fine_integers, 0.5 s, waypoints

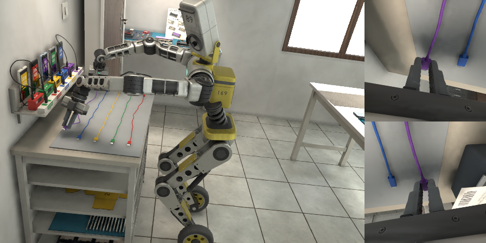R 627 -306 54, 15 -31 -94, 97 23 8, 11. L 632 243 56, 30 37 -88, -94 29 -19, 15. Base. Camera 194 1541 792, -5 -89 -45, -99 0 13
62728,-30591,5389,17572,22030,-2098,1122,63245,24276,5617,-16193,21023,1638,1472,0,0,0

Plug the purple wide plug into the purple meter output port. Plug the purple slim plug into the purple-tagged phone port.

62078,-26643,12302,21518,20017,2571,553,62623,20381,11672,-18774,15349,-2335,783,3,-4,-3
